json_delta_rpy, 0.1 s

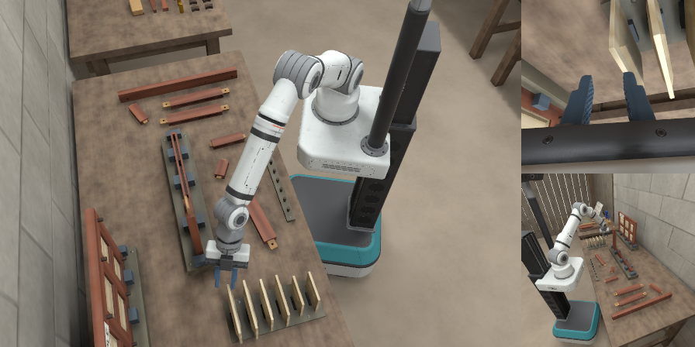R 309 678 154, 3 48 -87, -99 -8 -8, 30. Base. Camera 138 1111 1334, 9 -56 -82, -99 -16 0

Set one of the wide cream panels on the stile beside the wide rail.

{"arm": {"position": {"x": -4.0, "y": 6.8, "z": -2.6}, "rotation": {"roll": -2.0, "pitch": 0.4, "yaw": 4.4}}}
